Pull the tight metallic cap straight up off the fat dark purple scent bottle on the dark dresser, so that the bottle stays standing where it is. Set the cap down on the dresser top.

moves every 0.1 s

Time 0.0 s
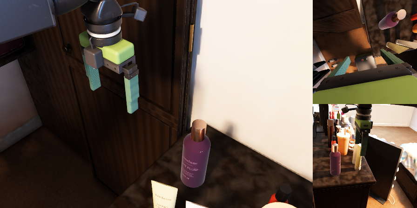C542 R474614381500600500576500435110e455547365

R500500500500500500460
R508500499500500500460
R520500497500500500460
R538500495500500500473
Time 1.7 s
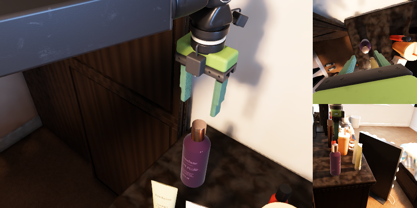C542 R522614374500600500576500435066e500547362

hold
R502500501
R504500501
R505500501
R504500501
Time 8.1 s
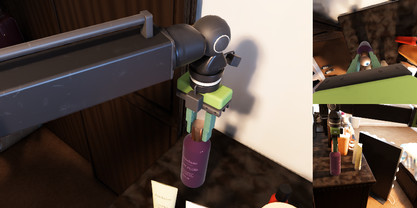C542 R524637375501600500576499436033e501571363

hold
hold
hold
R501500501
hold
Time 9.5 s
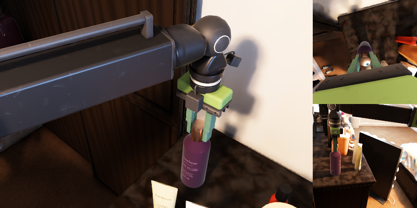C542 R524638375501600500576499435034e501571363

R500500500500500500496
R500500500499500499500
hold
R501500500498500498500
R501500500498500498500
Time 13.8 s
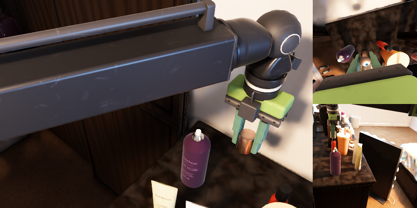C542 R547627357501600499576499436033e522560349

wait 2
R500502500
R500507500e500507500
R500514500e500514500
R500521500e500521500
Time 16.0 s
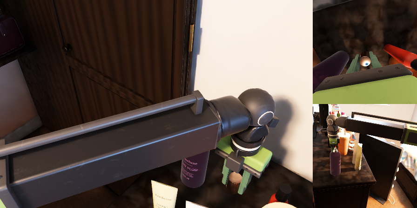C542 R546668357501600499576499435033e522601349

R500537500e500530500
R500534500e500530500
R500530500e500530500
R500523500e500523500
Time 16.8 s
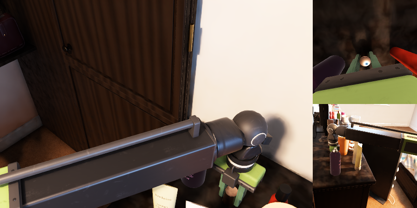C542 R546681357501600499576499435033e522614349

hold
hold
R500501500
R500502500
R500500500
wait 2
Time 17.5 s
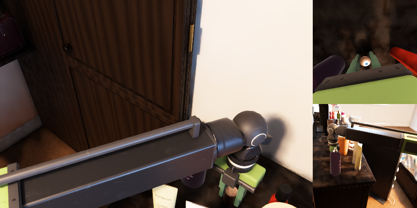C542 R546681357501600499576499435033e523614349

hold
hold
R500500500500500500533
hold
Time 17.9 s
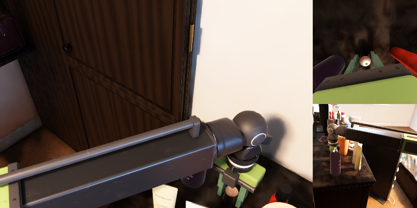C542 R546681357501600499576499435042e522614349

hold
hold
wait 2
R500498500
R500493500e500493500
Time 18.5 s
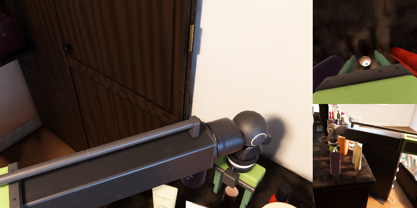C542 R546681357501600499576499435066e522614349

R500485500e500485500
R500475500e500478500
R500467500e500473501
R500464500e500470501
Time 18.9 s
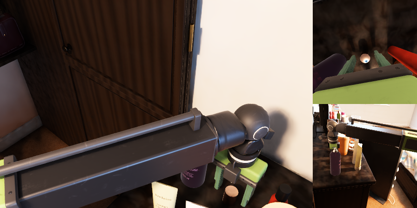C542 R546675357501600499576499435066e522608349

R500463500e500470501
R500464500e500470500
R500463500e500470500
R500463500e500470500
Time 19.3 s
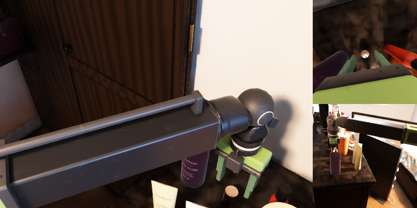C542 R546665357501600499576499435066e522598349

R500463500e500470500
R500467500e500470500
R500474500e501474500
hold
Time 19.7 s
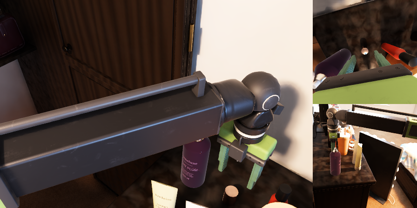C542 R546656357501600499576499435066e522588349

hold
hold
hold
hold
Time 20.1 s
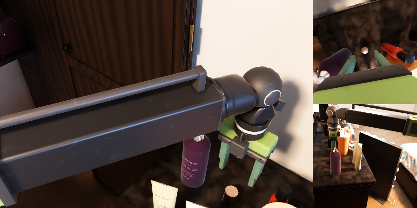C542 R546654357501600499576499435066e522587348

hold
hold
hold
hold
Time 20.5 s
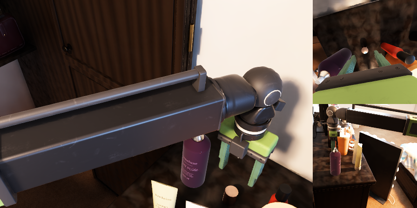C542 R546654357501600499576499435066e522587348

hold
hold
hold
hold
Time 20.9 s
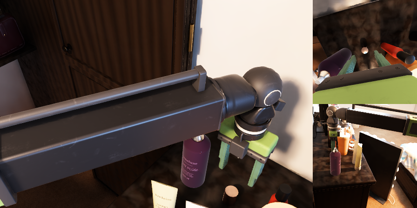C542 R546654357501600499576499435066e522587348

done
